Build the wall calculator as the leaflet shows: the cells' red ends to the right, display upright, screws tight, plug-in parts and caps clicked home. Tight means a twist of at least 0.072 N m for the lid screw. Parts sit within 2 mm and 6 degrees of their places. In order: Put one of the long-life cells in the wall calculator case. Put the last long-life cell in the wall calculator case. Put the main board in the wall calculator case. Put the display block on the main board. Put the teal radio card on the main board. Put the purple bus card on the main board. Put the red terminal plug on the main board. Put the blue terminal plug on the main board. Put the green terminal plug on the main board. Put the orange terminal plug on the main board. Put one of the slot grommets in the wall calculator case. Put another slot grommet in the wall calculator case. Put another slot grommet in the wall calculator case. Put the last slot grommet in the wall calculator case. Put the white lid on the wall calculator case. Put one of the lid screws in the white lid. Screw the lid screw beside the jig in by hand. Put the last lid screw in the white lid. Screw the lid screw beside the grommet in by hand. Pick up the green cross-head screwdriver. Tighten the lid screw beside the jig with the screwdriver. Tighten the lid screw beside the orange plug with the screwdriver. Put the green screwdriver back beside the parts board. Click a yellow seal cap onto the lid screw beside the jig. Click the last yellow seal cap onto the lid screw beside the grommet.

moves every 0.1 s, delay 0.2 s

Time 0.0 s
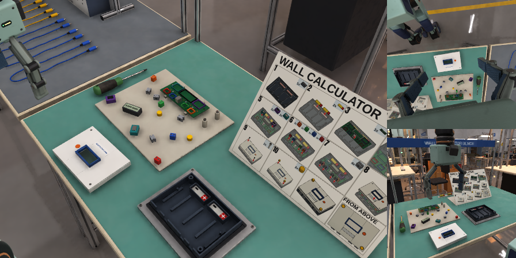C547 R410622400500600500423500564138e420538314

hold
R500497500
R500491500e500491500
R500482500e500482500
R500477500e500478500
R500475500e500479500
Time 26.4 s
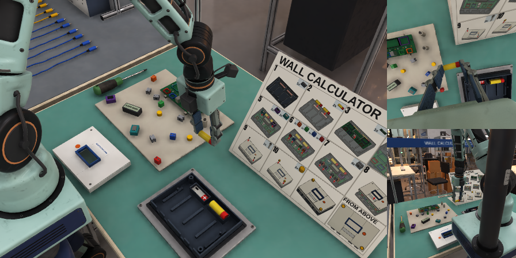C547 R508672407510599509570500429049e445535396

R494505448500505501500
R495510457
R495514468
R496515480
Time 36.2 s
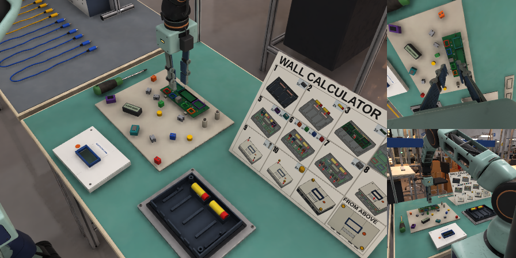C547 R489672461499600500576501565031e427566410

R500525500
R499521500501500500500
R500514500
R501508500
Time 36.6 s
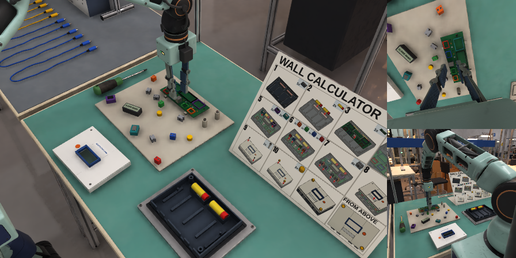C547 R488682462499600500576501565031e429571413

R500504500
hold
hold
R500500500500500500477
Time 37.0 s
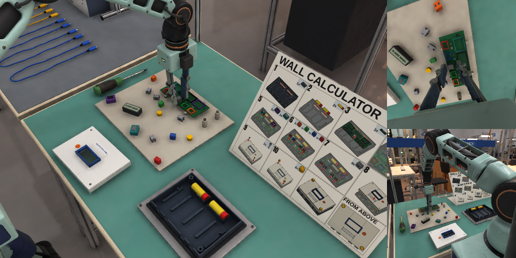C547 R489686462499600500576500565031e430573413

hold
hold
hold
hold
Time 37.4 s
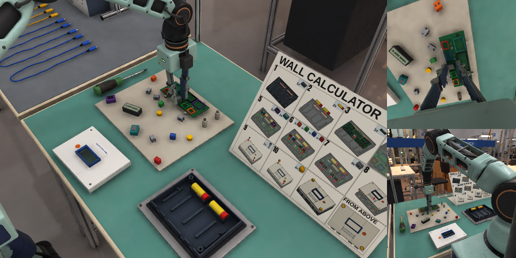C547 R488686461499600501576500565022e430573413

hold
hold
hold
R500493500
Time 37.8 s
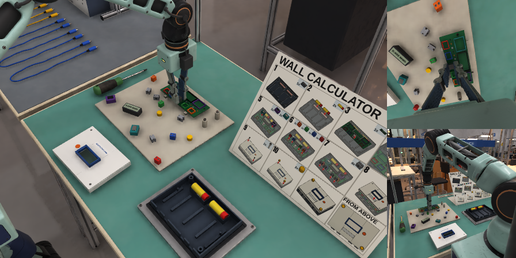C547 R488686461499600501576500565015e430573413

R500484499
R500472493
R501465483
R503470468
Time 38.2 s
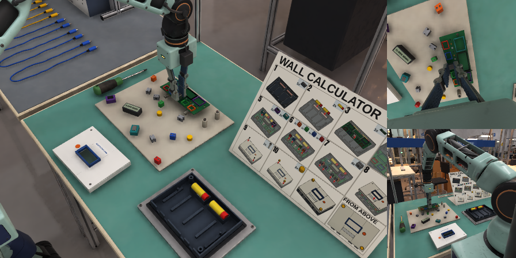C547 R488682461499600501576500565015e429571412

R505481455
R505491449
R505497447
R505500448
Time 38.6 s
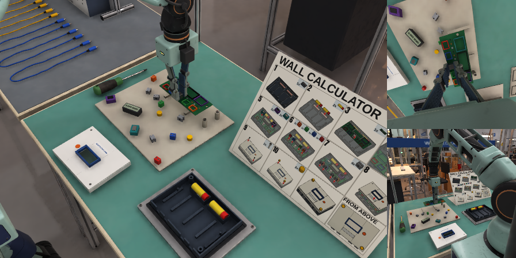C547 R490671446500600501576500565015e427558405

R505500448
R505499447
R505499446
R505500448
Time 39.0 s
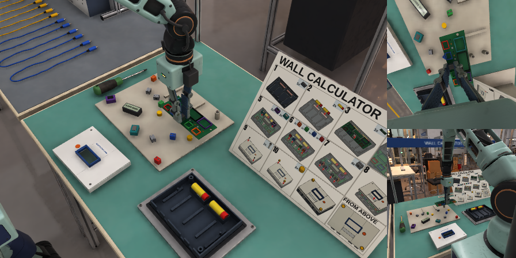C547 R492671423499600501576500565015e428549395

R505500447
R505500447
R505500447
R504500447
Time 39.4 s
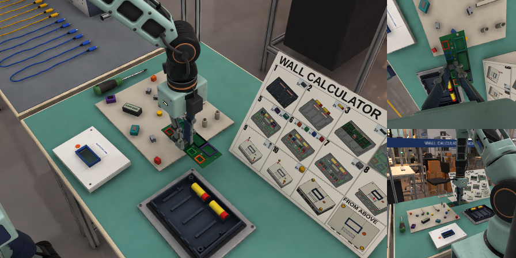C547 R494671400499600501576500565015e430543384

R504500448
R504503448
R503506450
R501513458
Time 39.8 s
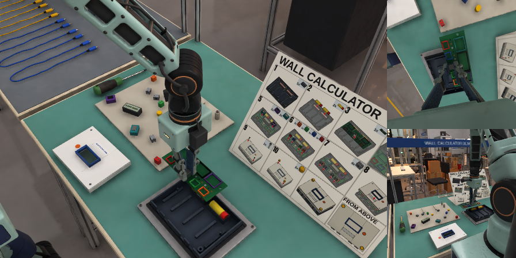C547 R496671377499600501576500565015e433540374

R499517470
R498516483
R498512492
R499506497
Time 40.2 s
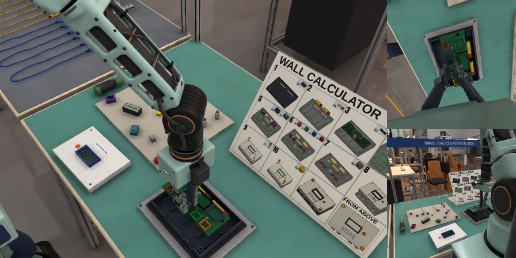C547 R497677361499600501576500565015e439540367

hold
hold
hold
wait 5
R500502499
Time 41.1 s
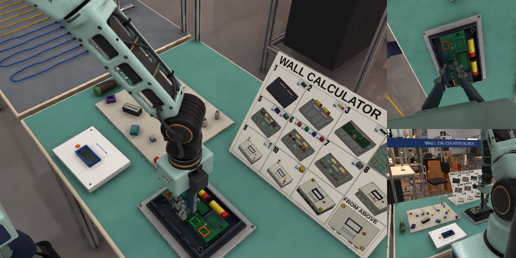C547 R496679359499600501576500565015e440542366

R500505498
R500507498
R499506499
R499504500500501500500
R500503500
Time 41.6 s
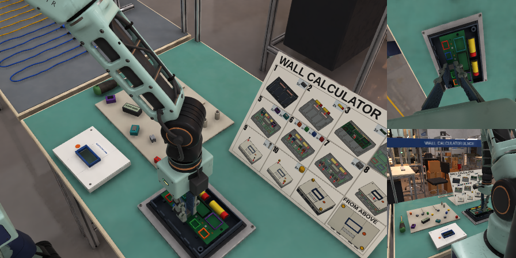C547 R496681359499600501576500565015e442543366

hold
hold
hold
R500504500
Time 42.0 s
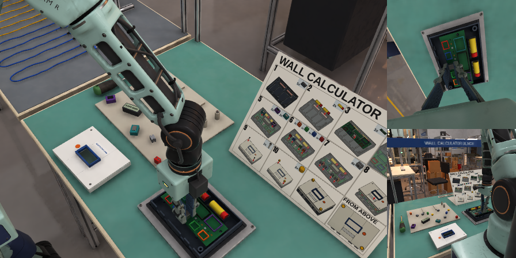C547 R496682359499600501576500565015e443543366

R500508500
R500508500
R500505500
hold
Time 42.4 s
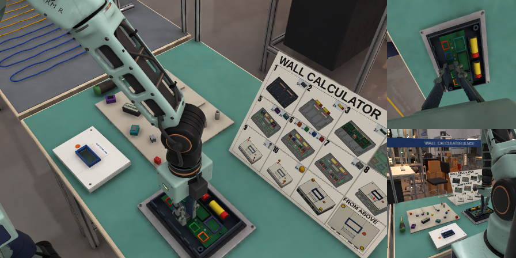C547 R496684359499600501576500565015e443544366

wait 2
R500501501
R500500501500500500514
R500500501500500500506
R500500500
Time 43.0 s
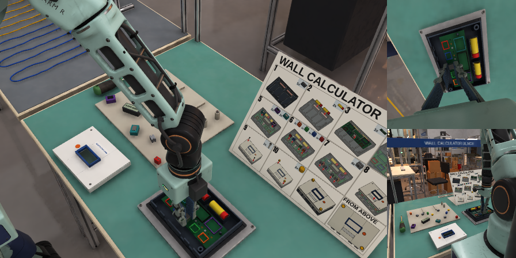C547 R496685359499600500576500565015e444545366

hold
R500499499
R500494500
R499488502500500500514
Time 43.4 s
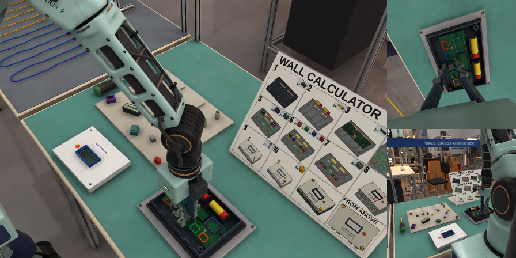C547 R496685359500600500576500565021e444545366

R496478509500498500500
R492472519500496500500
R485478532500495500500
R481488543500495501500
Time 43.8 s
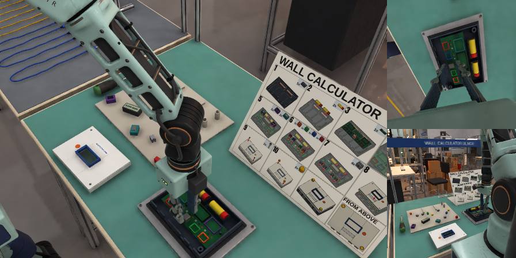C547 R496679360500600501575500566032e440542366

R479496548500495501500
R479499548500494500500
R479500547500494500500
R478500548500494500500
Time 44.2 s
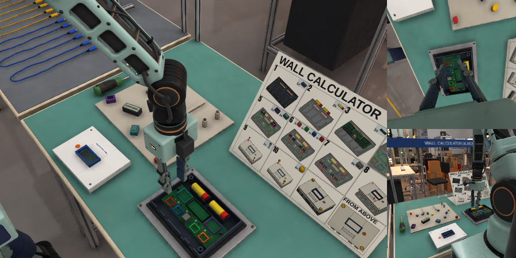C547 R488673377499600500570500571035e430537372

R479500548500494500500
R479500547501495500500
R479500547501495501500
R479500548500494501500
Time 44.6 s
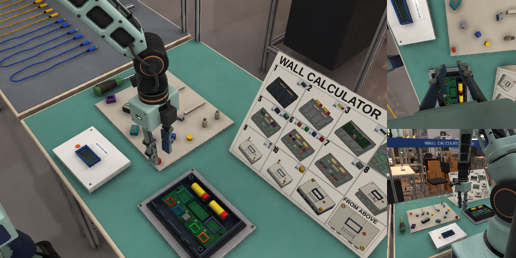C547 R478673398500600500563500577035e423537380

R479500548500494500500
R479500547501494500500
R479500547501494500500
R479501547500494500500
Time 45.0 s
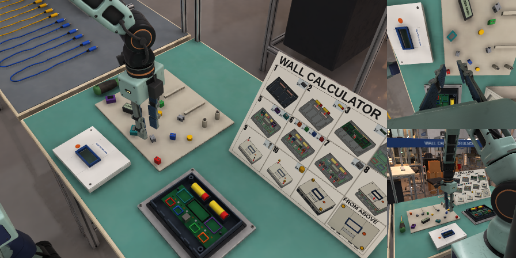C547 R469673419499600499557501582035e418539388

R479501547500494500500
R480501546501495500500
R482503540501495500500
R486506532501496500500
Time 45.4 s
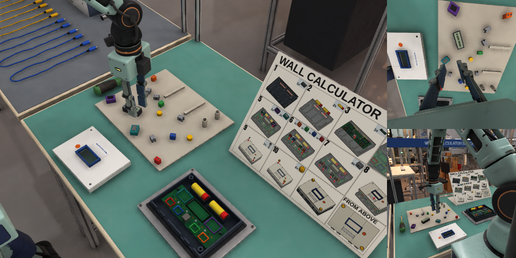C547 R460673439499600499549501587035e413542397

R492508518
R497509507
R500506501
R500502500500500500500
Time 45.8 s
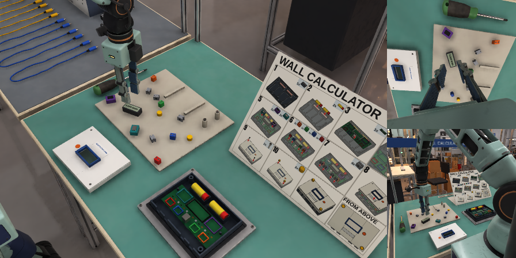C547 R454675453499600500545501590035e410547403

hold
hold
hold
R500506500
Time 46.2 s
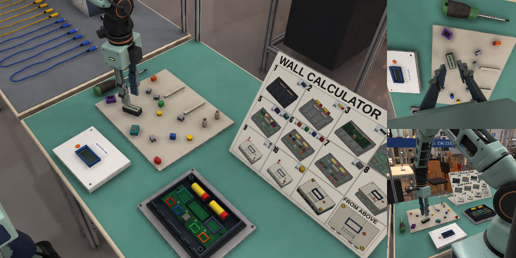C547 R453677453499600500545501590035e411548404

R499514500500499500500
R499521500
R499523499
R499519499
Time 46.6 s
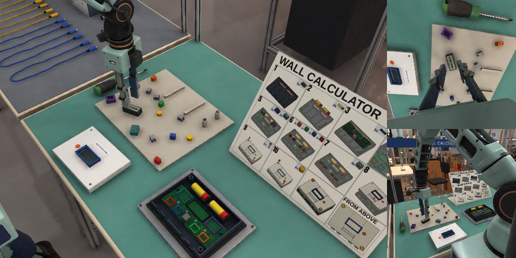C547 R453681453499600500544501590035e411549405

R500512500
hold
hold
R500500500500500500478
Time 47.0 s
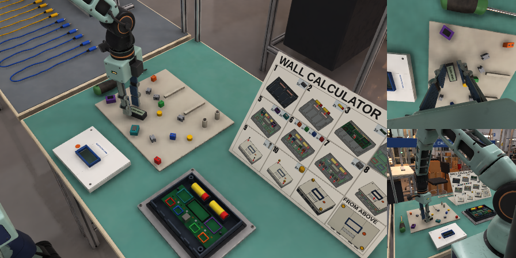C547 R453688453499600500544501590035e413553408

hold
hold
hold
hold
